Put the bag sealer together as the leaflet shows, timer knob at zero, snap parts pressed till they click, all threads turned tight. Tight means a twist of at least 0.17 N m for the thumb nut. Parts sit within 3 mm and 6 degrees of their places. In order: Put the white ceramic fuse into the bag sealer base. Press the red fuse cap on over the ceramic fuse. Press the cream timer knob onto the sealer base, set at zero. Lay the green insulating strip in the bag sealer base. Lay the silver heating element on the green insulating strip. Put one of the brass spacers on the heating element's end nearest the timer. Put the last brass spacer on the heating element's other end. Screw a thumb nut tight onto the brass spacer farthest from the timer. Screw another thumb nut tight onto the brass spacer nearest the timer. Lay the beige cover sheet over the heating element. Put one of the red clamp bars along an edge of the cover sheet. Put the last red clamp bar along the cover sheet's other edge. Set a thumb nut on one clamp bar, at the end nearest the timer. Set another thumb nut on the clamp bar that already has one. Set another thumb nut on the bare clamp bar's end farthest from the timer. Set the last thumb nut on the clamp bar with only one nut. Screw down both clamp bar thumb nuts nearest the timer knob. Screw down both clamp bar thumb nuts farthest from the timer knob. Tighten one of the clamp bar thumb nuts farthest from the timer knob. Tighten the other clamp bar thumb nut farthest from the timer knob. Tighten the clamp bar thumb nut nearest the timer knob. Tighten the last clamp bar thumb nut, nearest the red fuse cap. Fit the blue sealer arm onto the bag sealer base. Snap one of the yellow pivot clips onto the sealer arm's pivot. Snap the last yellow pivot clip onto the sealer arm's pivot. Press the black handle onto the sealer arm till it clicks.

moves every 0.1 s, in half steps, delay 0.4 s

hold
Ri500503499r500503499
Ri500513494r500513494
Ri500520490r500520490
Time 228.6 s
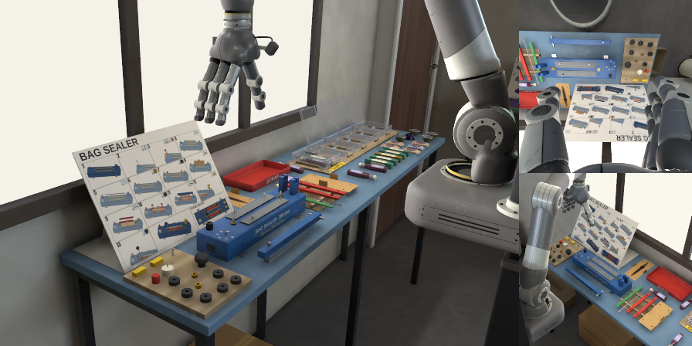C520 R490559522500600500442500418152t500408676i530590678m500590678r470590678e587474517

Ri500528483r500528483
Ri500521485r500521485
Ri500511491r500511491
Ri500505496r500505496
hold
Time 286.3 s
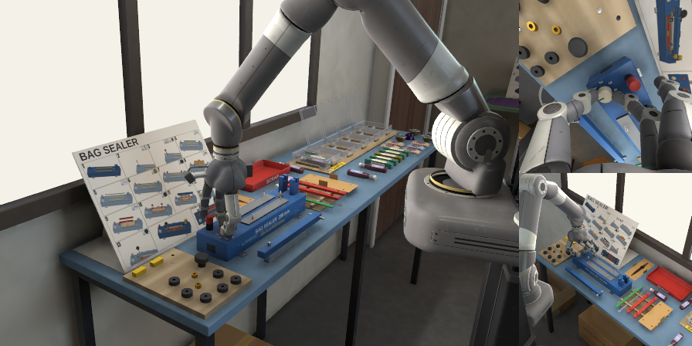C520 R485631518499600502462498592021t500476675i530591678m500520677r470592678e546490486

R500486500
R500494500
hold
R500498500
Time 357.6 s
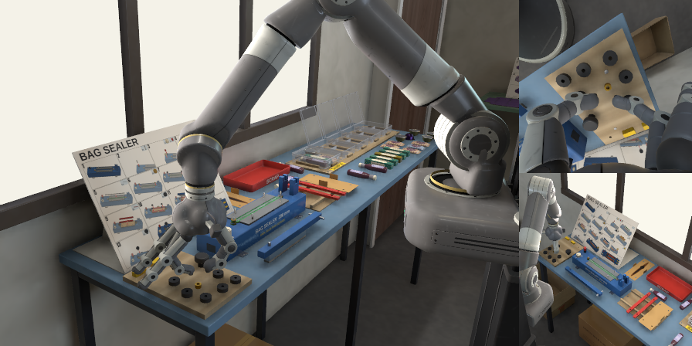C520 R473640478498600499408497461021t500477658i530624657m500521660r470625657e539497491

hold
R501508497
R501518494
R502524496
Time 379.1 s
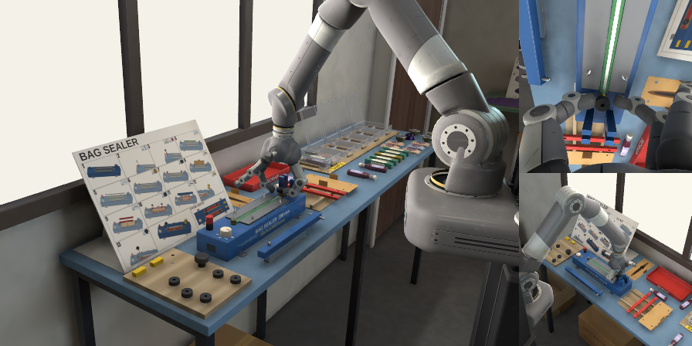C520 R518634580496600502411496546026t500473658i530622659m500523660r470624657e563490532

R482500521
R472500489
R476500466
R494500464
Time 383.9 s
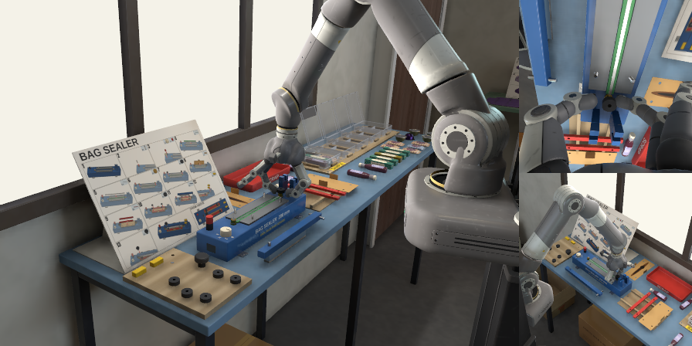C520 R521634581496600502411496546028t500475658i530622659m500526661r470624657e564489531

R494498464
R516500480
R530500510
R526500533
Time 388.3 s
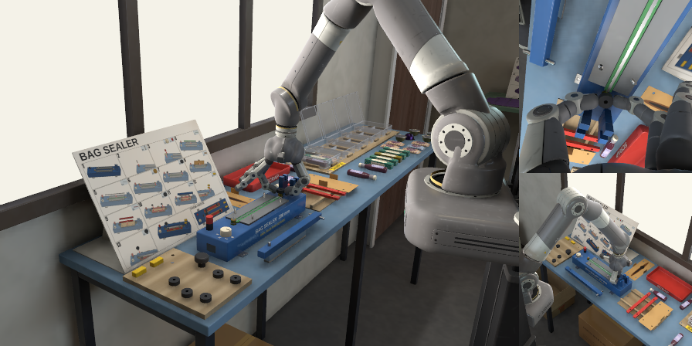C520 R520634582496600501402496520020t500477658i530621660m500521660r470624657e567490535

Rt500518490i500494504m500472482r500490508
Ri500497502m500472483r500494504
Ri500499500r500495503
R500498500500506500500r500497502
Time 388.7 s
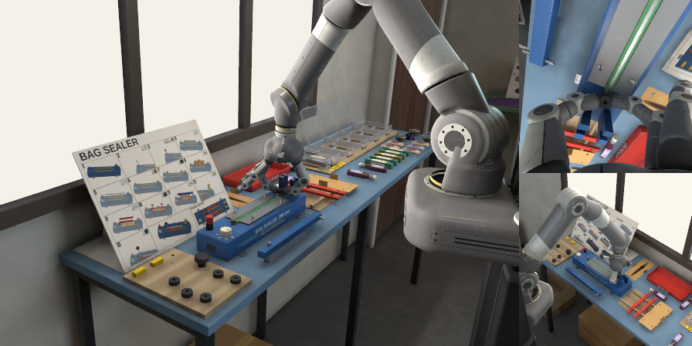C520 R520635582496600501402496520017t500479657i530615665m500519659r470619662e566490535

R500498500500546500500r500494504
R500498500500588500500
R499498498500604500500i500505497r500497502
R499498498500600500500t500513493i500504497m500478488
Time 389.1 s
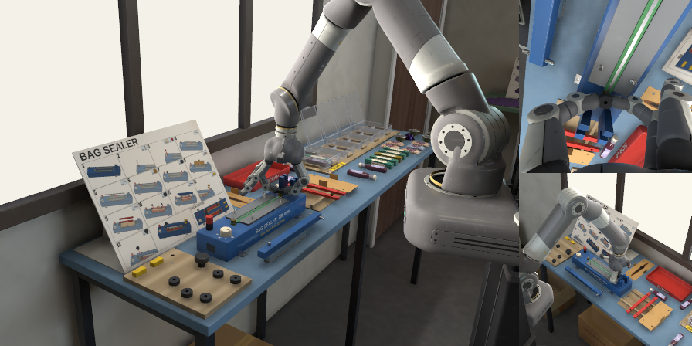C520 R520635582496600501402496521016t500479657i530605672m500519659r470609669e566490535

R500498500500562500500t500505498i500501499m500492497r500501499
R500498500500520500500t500499500i500498501m500500501r500501499
Rt500498500i500495503m500501500
R500500500500494500500t500497499i500496503m500502499
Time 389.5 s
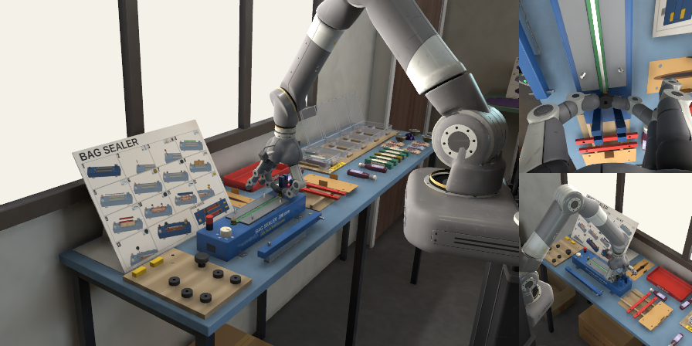C520 R520635582497600503434496575016t500479657i530604673m500519659r470605672e561490530

R502500499500454500500i500496502
R502500499500412500500i500504498m500501499r500504498
R501500502500396500500
R500500500500400500500t500504501i500522484m500501500r500518486
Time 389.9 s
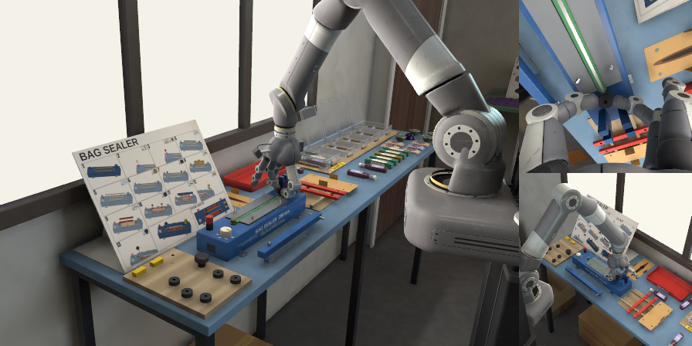C520 R520634582498600503447496585021t500476657i530602674m500521660r470606671e559490527

R499500498500438500500t500505501i500520484
Rr500512490
Rt500502499i500509492m500495498r500504496
Rt500508495i500503497m500484492r500499501
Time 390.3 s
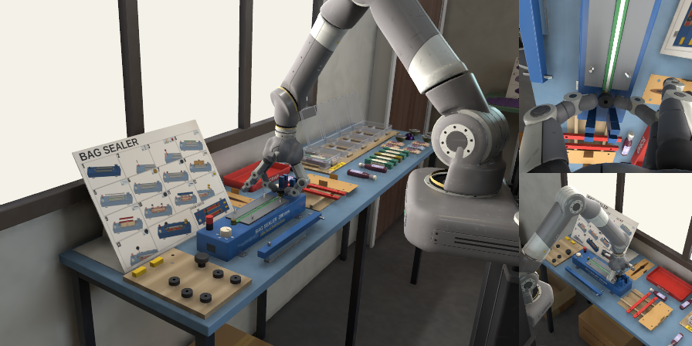C520 R520634582496600501407496537024t500476657i530606672m500522659r470610669e564490532

Rt500515491i500499501m500474486r500494505
R500500500500500500500t500517490i500495504m500474484r500492506
Rt500518490i500494504m500474485r500492506
Ri500494505m500474485r500492506
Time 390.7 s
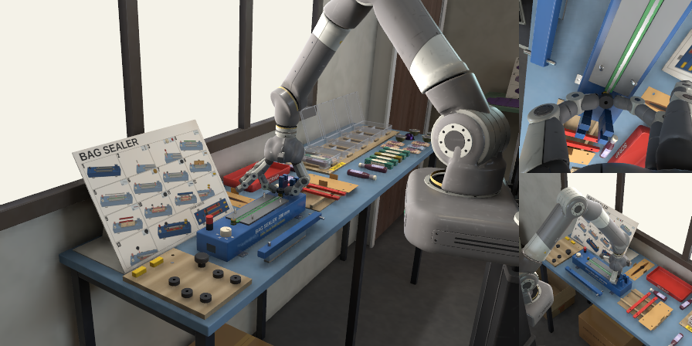C520 R520634581496600501402496520020t500478658i530619662m500521659r470623658e567490535

Ri500493504r500492505
Ri500492505r500492505
Ri500493504r500492505
Ri500493504r500492505
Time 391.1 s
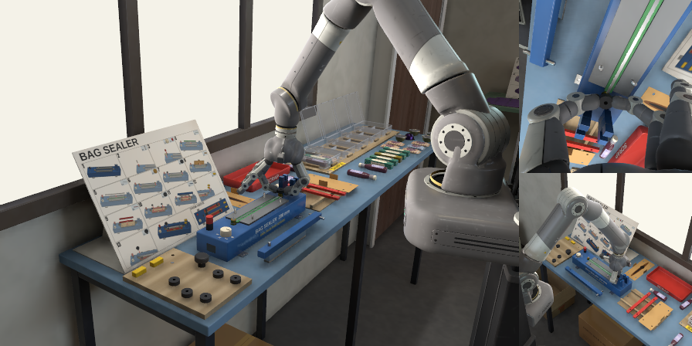C520 R520635581496600501402496520016t500480657i530612667m500519658r470615665e567490535

Ri500494503r500492505
hold
R500498500500508500500i500496502
R500498500500546500500i500496502r500499500
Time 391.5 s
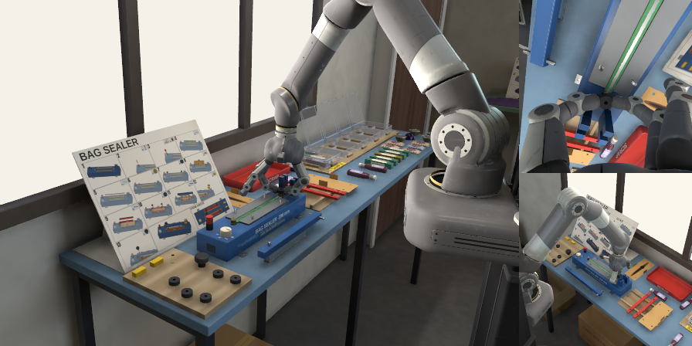C520 R520635581496600501402496520016t500480657i530603673m500519658r470604672e567490535

R500498500500588500500
R500498500500606500500
R500500500500600500500i500498500m500473484r500498501
R500498500500562500500
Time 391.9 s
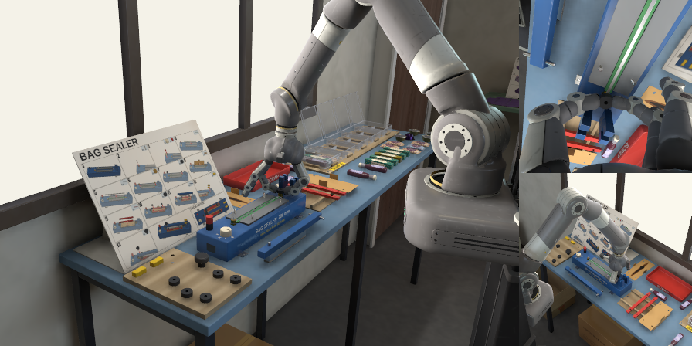C520 R520635581496600501406496534016t500480657i530598675m500519658r470598675e565490533

R500498500500522500500
hold
hold
hold
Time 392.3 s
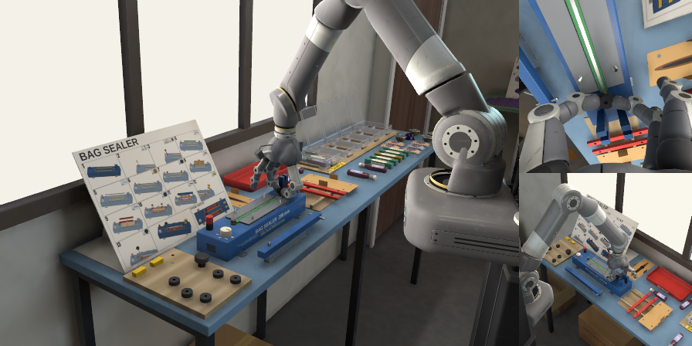C520 R520634581498600503447496585016t500480657i530595676m500520658r470597676e559490527

Rt500513493m500479489r500499500
Rt500505498m500492497
Rt500499500m500500501r500501500
R500498500t500498500m500501500r500501500
R500488500t500497499m500502499
R499472498t500501499m500499499
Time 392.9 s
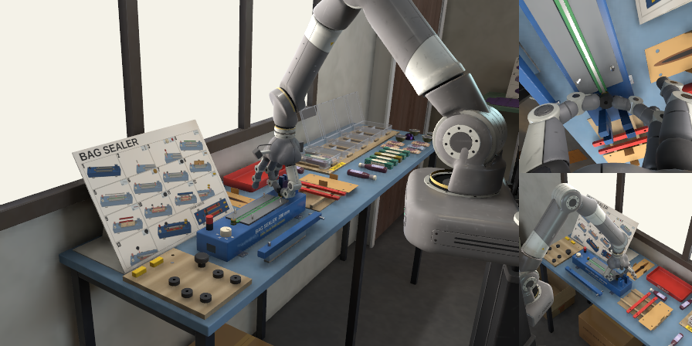C520 R520634581498600503448496585017t500479657i530595676m500520659r470595676e559490527

R495452484500496500500t500495500i500504498m500503499r500503498
R489446464499490498500i500516491m500503501r500515491
R476464432499480498500i500520489m500504501r500520487
R466488401499470498500i500517490
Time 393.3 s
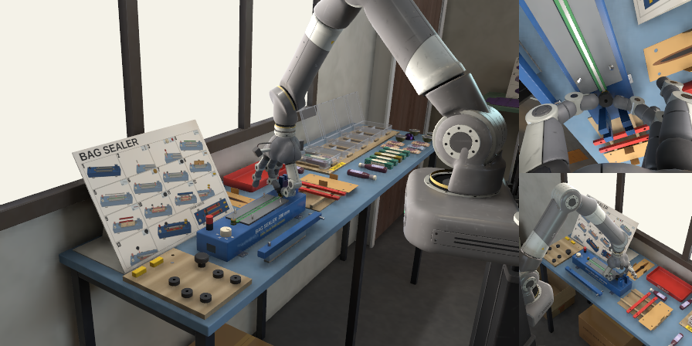C520 R520632581498600503448496586022t500477657i530595676m500522659r470596676e559489527

R462500387499464498500i500515490r500513490
R461500385499464498500i500510492r500509494
R462500387499466498500i500507494r500506495
R461500385499466498500r500504497
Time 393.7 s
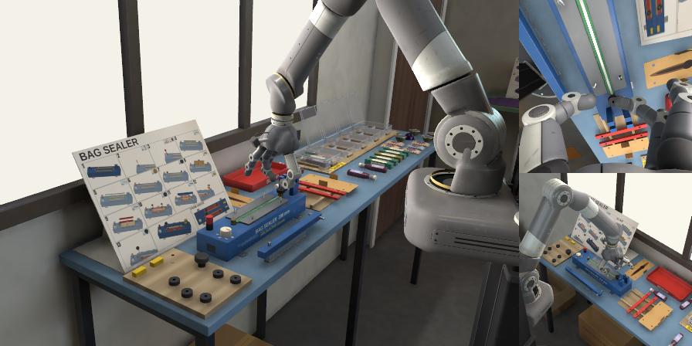C520 R516624570497600503439496579029t500473657i530611667m500525660r470612667e563483519

R459502386497464499500i500503497
R457506390497464499500
R448512396499466498500
R439518399499466498500i500503497
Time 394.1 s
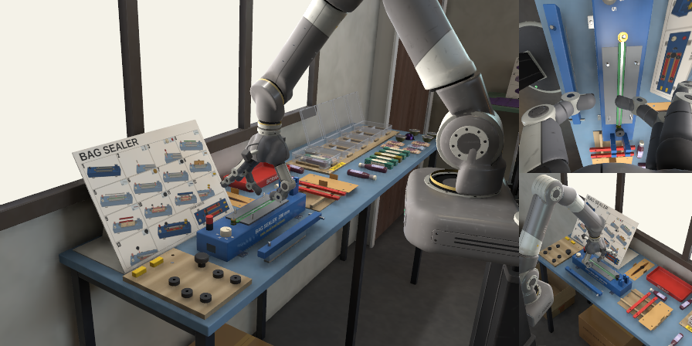C520 R508624545498600502420497560030t500472657i530621661m500526660r470622659e563480509

R430526405499464498500
R424532413498464501500i500503497
R423534416498466501500i500503497
R422532414500466500500i500503497
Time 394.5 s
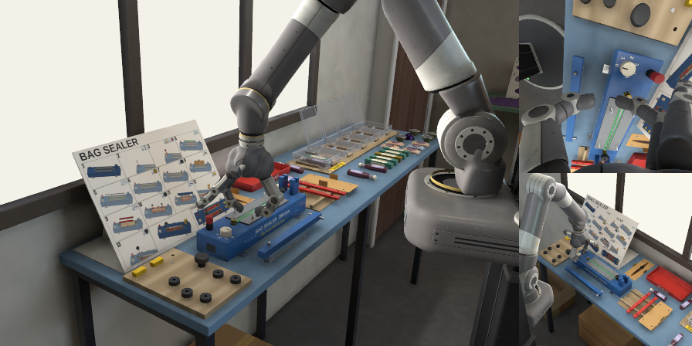C520 R497625521499600501407498536031t500472657i530620661m500526660r470624657e560480501

R422532414500466500500i500503497
R423532416498466501500
R430530426498470501500i500505496
R440526436500474500500
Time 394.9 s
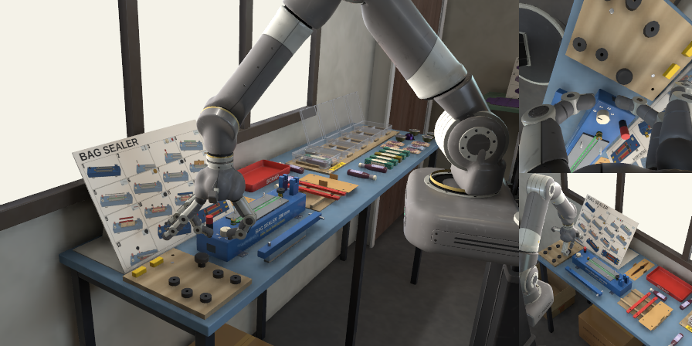C520 R480632501500600500400500509031t500472657i530617663m500526660r470624657e548488496

R461520456499482503500i500505496
R481514477499490503500i500505496
R493508493i500504496
hold
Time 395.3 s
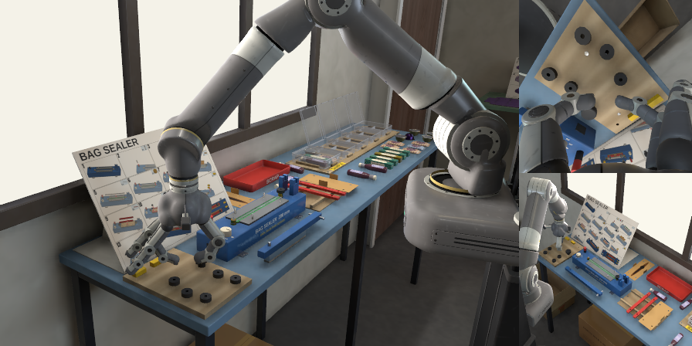C520 R463640482501600500402501482031t500472658i530619662m500526660r470624657e533503488

Ri500504496
Ri500503497
hold
hold
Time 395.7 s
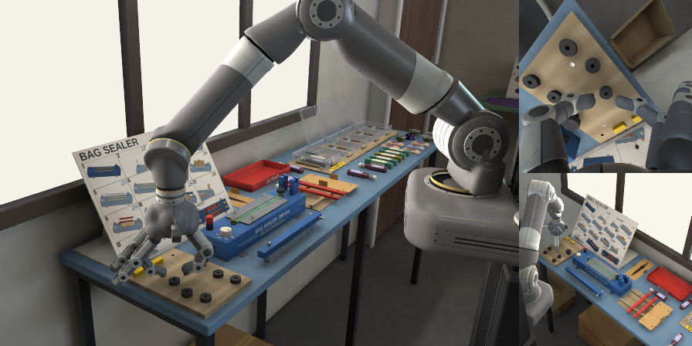C520 R460642479500600500402500478031t500472657i530621660m500526660r470624657e531506487

R499510498i500503497
R498520497
R498526497i500503497
R499524498t500504500i500506495m500496500
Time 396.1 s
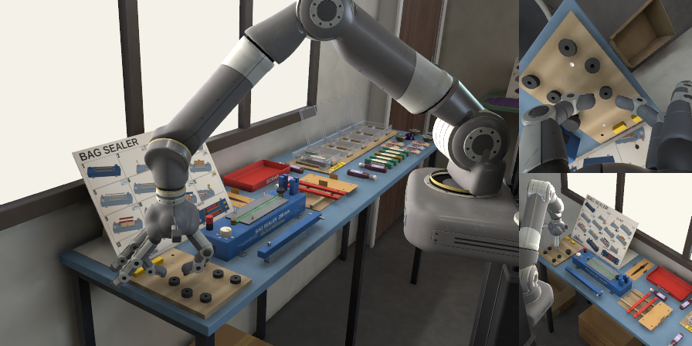C520 R460642479500600500402500478031t500472657i530620661m500526660r470624657e531505487

R501514502t500505500
Rm500495500
Rt500503500m500496500
R502500499t500498500m500499500
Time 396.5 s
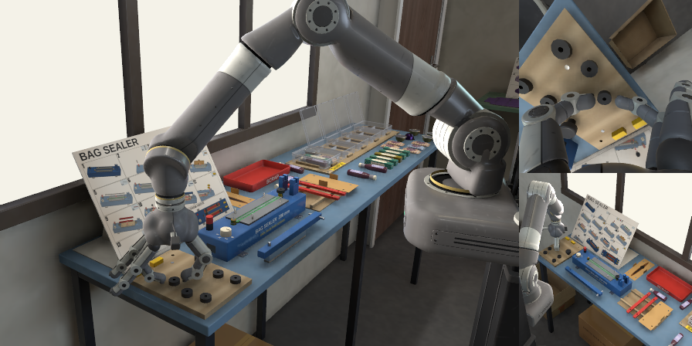C520 R459647478500600500402500478030t500472657i530618663m500526660r470624657e530508487

Rt500505497i500498501m500489495r500497503
Rt500512493i500495504m500479488r500493506
Rt500517491i500493506m500474484r500493506
Rt500514493i500492506m500479488r500492506
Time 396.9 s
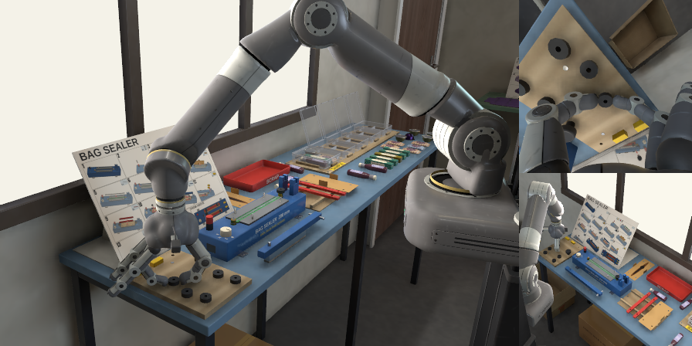C520 R459648478500600500402500478022t500476658i530624657m500521660r470624657e529509487

R500498500t500513494i500492506m500481491r500492506
R500488500t500512495i500492506m500484493r500492506
R500474500t500510495i500492505m500486494r500492505
R502454506500502500500t500508496i500492505m500489495r500492505
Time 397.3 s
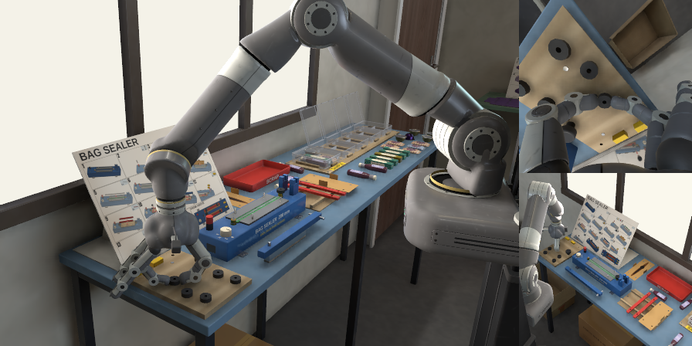C520 R460648478500600500402500478017t500477656i530619662m500517658r470618663e529509487

R505440511500504500500t500506497i500492505m500492497r500494504
R504448510500504500500t500504498i500492505m500494498r500493504
R503466505i500493504m500495498r500495502
R502486503t500503499i500496502m500496498r500498501
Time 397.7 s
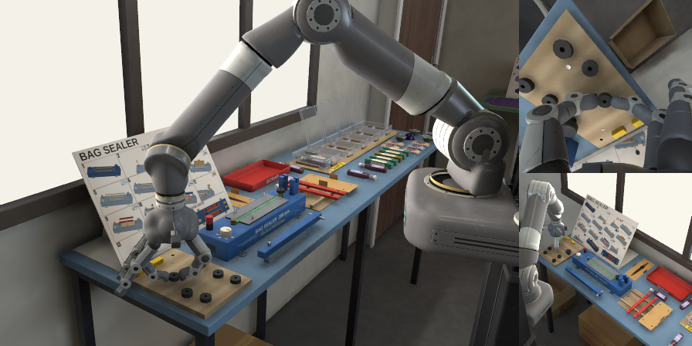C520 R460644478500600500402500478018t500477657i530608669m500518659r470608670e530507487

Rt500502499i500499500m500496498r500498500
Rr500498501
Rt500503499i500499500m500495498
R500498500t500504498i500498501m500494497r500497501
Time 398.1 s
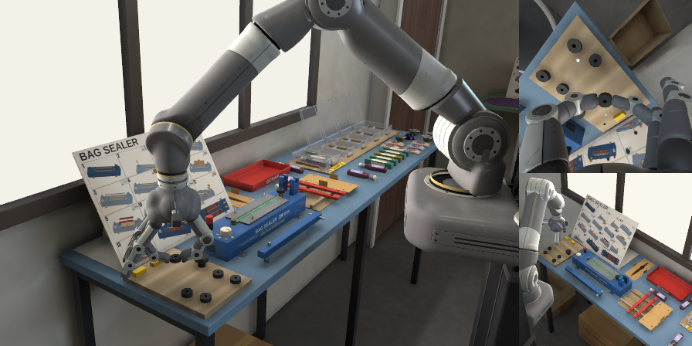C520 R460634480499600500402499480019t500477657i530600675m500519660r470600674e535501487

R500484500500502500500i500497501m500493497
R503468505500504500500t500505498i500497501r500497501
R516460530500512500500t500506498m500492497
R530462559500524500500
R543476586499536498500
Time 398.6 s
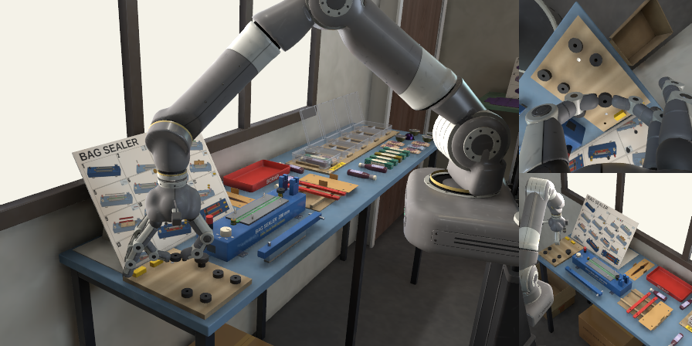C520 R461633480500600500402500481020t500477657i530598675m500520660r470597675e535500488

R554494603499544498500t500505498
R558502610500548500500t500504498
R558500610500550500500m500493497
R558500610499548498500
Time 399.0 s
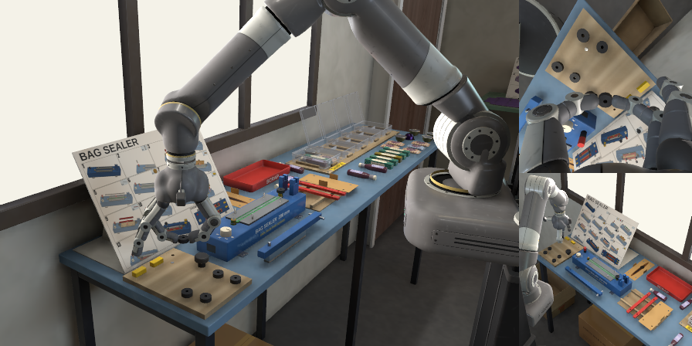C520 R465625489499600500400499494019t500478657i530595676m500520660r470596676e541494490

R555502610501546497500t500503499m500494498
R550504598502542499500
R542508578502534499500
R523520544502520499500i500501500
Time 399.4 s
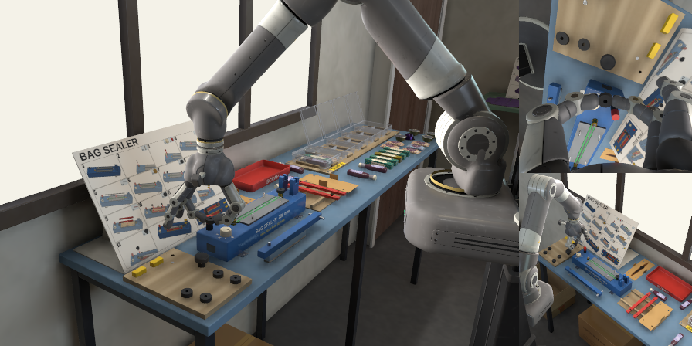C520 R478625513500600500405500531019t500478657i530595676m500520660r470595676e548489497

R508528516t500503499i500502499m500495498r500502499
R501522502500500500500i500504498r500504498
Rt500502499i500505498r500505498
Ri500505498r500505498
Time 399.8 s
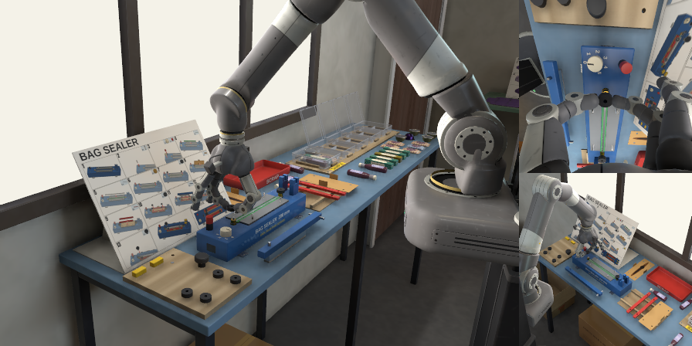C520 R488627533500600500418500557019t500477658i530595676m500520660r470595676e551487504

Ri500504498r500504498
hold
hold
R500506500
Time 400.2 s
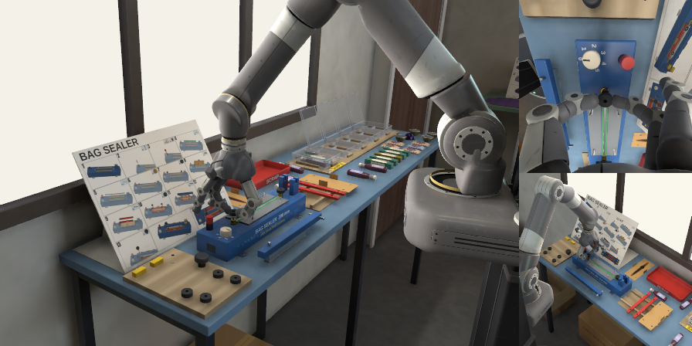C520 R488631534500600500418500558020t500477658i530600674m500520660r470600674e549489506

R500510500
R500512500
R500510500
R500506500
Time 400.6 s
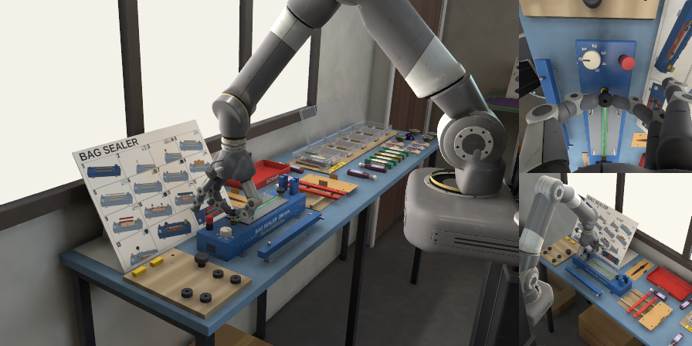C520 R488631534500600500418500558020t500477658i530603672m500520660r470603672e549489506

Rt500503499i500499501r500499501
Rt500505498i500496502m500493497r500497502
Ri500495502m500492497r500495503
R500502500t500504499i500497501m500494498r500497502
